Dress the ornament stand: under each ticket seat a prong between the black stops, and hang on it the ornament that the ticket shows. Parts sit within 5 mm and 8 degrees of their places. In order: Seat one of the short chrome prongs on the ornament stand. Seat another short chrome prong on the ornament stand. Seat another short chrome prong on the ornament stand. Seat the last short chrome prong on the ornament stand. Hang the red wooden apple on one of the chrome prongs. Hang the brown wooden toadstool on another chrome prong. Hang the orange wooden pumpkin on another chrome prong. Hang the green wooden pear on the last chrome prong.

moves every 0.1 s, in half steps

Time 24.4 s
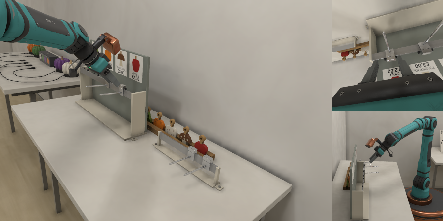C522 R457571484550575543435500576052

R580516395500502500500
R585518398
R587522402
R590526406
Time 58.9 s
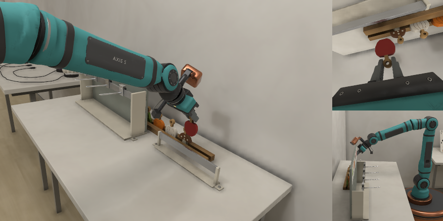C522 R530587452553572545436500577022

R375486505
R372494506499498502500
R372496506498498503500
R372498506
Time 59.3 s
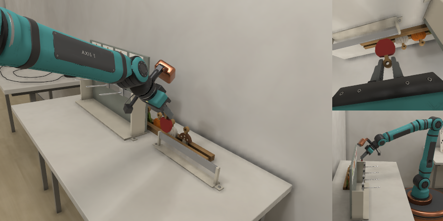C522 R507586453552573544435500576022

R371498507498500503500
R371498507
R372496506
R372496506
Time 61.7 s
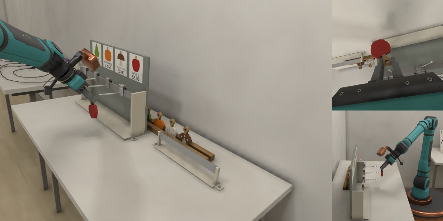C522 R437585474550576542435500576021

R521474509
R525480514
R525490516
R526496519
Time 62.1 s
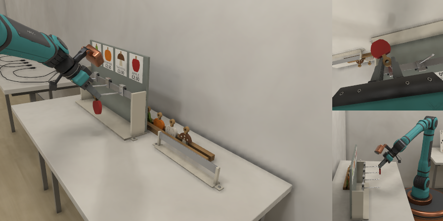C522 R441582477550576542435500576021

R529500521
R531500525
R536502528
R540502530
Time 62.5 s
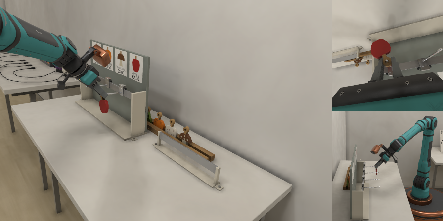C522 R447582482550576542435500576021

R535502527
R526502522
R514500511
hold
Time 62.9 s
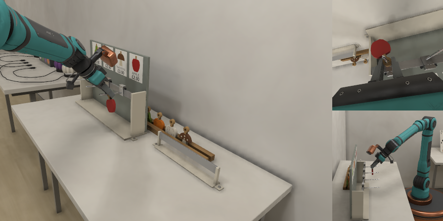C522 R452583486550576542435500576021

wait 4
R502498497
hold
hold
hold
R499496497500500500527
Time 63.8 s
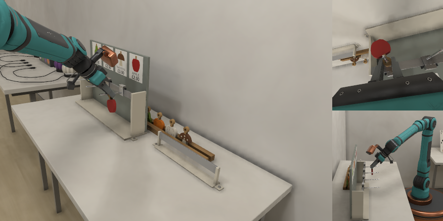C522 R452583486550576542435500576021

hold
hold
hold
R501498498
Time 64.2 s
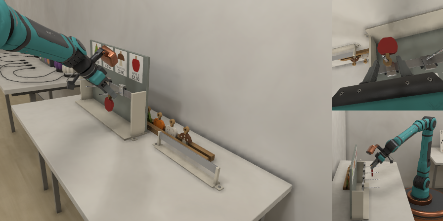C522 R452583486550576542435500576048

hold
hold
R495496492
R485494483
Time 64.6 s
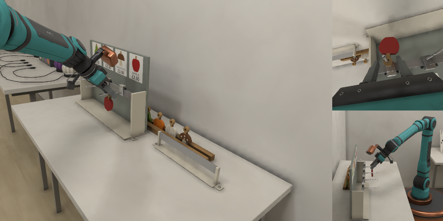C522 R452583486550576542435500576048

R467492469
R450490456
R447490442
R458494428
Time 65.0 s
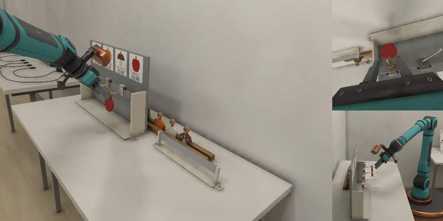C522 R445582479550576542435501576048

R500504431
R556514446500500500500
R603526462501500498500
R625530469
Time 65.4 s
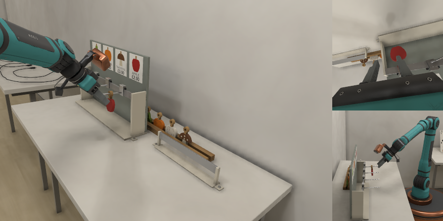C522 R451584469550576542435501576048

R628528471504500498500
R628526475
R629526481502500497500
R630526486
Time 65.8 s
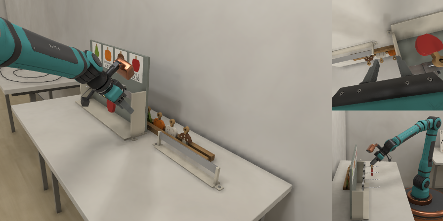C522 R474590465551575543435500576048

R632524490502500497500
R632522495
R631522499502500497500
R632522506502500497500
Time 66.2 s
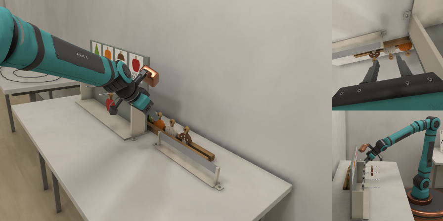C522 R498595464551574544435500576048

R628520511
R623516515502502497500
R611514517502502497500
R592510516
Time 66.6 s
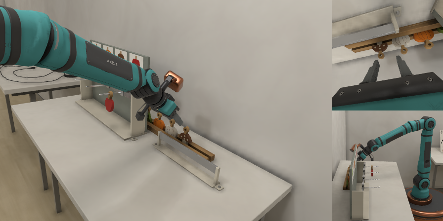C522 R520598466552573545435500576048

R568506513502500497500
R543502507
R524500504
hold
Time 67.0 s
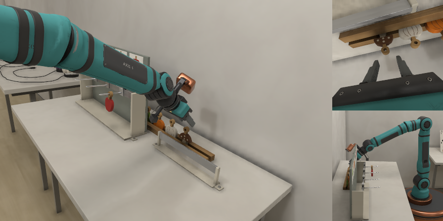C522 R530600468553572545435500576048

hold
hold
hold
hold
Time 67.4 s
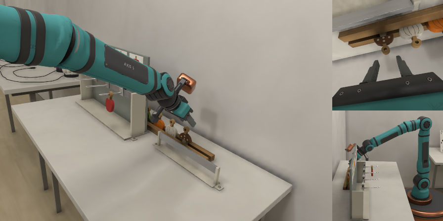C522 R531600468553572545435500576048

hold
hold
hold
hold
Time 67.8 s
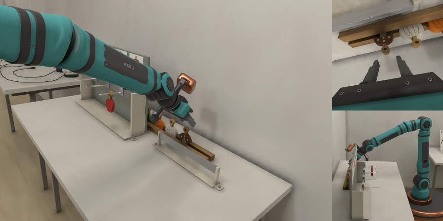C522 R531600468553572545435500576048

hold
hold
hold
hold
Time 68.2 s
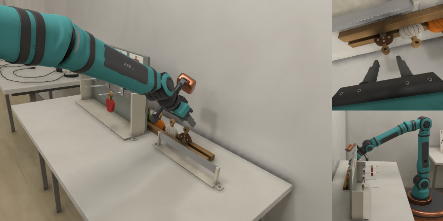C522 R531600468553572545435500576048

hold
hold
hold
R498508499
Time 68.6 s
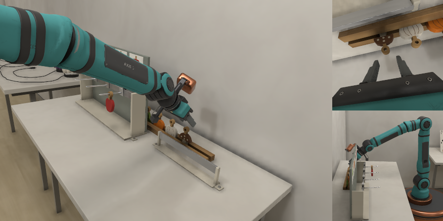C522 R531600468553572545435500576048

R498520499
R498534499
R498540499
R498536499
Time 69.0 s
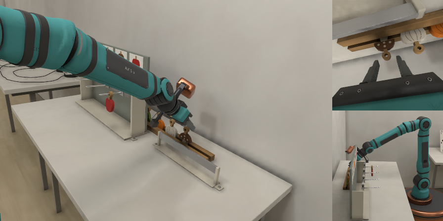C522 R531605468553572545435500576048

R498528499
R498514499
hold
hold
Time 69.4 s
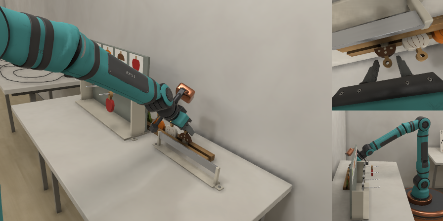C522 R530609468553572545435500576048

hold
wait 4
R497498501500500500460
R497498501500500500460
R498496499500500500460
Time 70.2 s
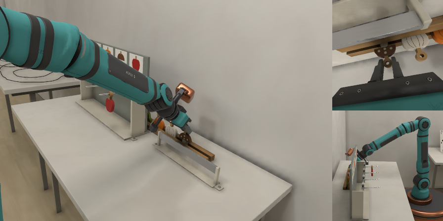C522 R530609469553572545435500576022

R499496497500500500478
hold
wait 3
R498490499
R498476499
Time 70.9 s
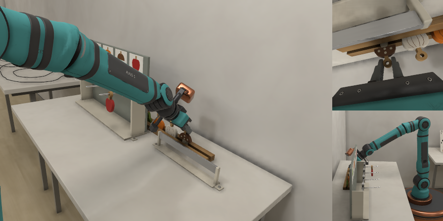C522 R530609468553572545435500576022

R498456499
R497436498
R485420493
R465406487
